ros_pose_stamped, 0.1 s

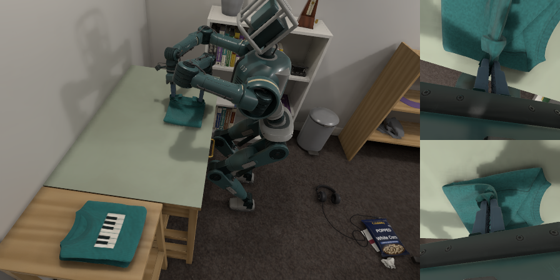R 458 1 97, -7 21 -97, 0 -98 -21, 4. L 309 2 95, 7 21 -98, 1 -98 -21, 7. Base. Camera 202 1039 826, 2 -71 -71, -99 -12 9
right_pose: {position: {x: 0.4576, y: 0.0015, z: 0.0968}, orientation: {x: -0.994, y: -0.003, z: 0.034, w: 0.107}}
right_gripper: {position: 0.0039}
left_pose: {position: {x: 0.3086, y: 0.0020, z: 0.0946}, orientation: {x: -0.994, y: -0.001, z: -0.037, w: 0.105}}
left_gripper: {position: 0.0066}
base: {forward: 0.0000, left: 0.0000, turn_left: 0.000}

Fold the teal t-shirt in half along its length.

right_pose: {position: {x: 0.4583, y: -0.0115, z: 0.0802}, orientation: {x: -0.993, y: -0.003, z: 0.033, w: 0.114}}
right_gripper: {position: 0.0019}
left_pose: {position: {x: 0.3094, y: -0.0102, z: 0.0771}, orientation: {x: -0.993, y: -0.001, z: -0.036, w: 0.111}}
left_gripper: {position: 0.0041}
